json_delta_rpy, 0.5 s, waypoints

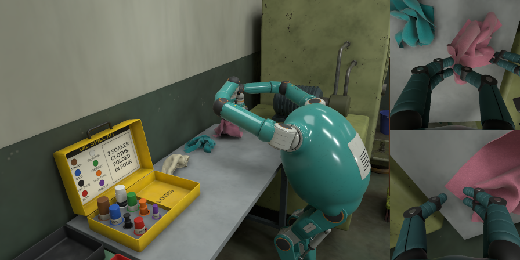R 563 -222 915, -1 0 -100, 36 93 0, 30, tips 0 -24 145, 12 23 146, -12 23 147. L 549 -51 1010, 22 -4 -98, 12 -99 7, 0, tips 0 6 141, 12 -10 145, -12 -10 145. Base. Camera -412 1448 1643, 59 -72 -37, -79 -61 -6

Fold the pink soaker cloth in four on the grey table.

{"right": {"position": {"x": 0.2, "y": 0.2, "z": -41.7}, "rotation": {"roll": -0.1, "pitch": -0.1, "yaw": -0.1}, "thumb": {"thumb_x": 0.0, "thumb_y": -1.0, "thumb_z": 0.1}, "index": {"index_x": 0.0, "index_y": 0.2, "index_z": -0.1}, "middle": {"middle_x": 0.0, "middle_y": -0.5, "middle_z": -0.1}}, "left": {"position": {"x": -0.3, "y": 0.0, "z": -0.2}, "thumb": {"thumb_x": 0.0, "thumb_y": -22.1, "thumb_z": -13.5}, "index": {"index_x": 0.0, "index_y": 20.2, "index_z": -10.9}, "middle": {"middle_x": 0.0, "middle_y": 21.6, "middle_z": -11.1}}}
